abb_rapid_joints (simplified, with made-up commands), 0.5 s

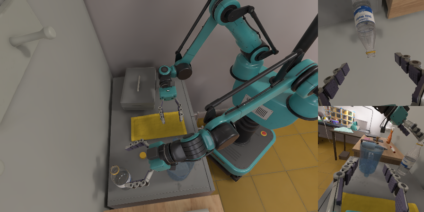R joints 26 44 150 78 83 91, 628 -195 164, 54 81 -20, 83 -55 0, 69. L joints -14 57 104 36 33 -40, 914 -126 242, 73 -51 -45, 57 82 0, 116. Torso joints 119. Camera 921 115 868, -34 -47 -81, -76 65 -6
T_ROB_R: MoveAbsJ [26.1,43.5,149.8,78.2,82.6,91.3], v10, fine, tool0;
T_ROB_R: g_MoveTo 69.4;
T_ROB_L: MoveAbsJ [-14.0,57.1,103.8,35.5,33.2,-40.3], v10, fine, tool0;
T_ROB_L: g_MoveTo 115.9;
Set_torso [118.6];

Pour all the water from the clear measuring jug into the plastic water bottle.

Stop;
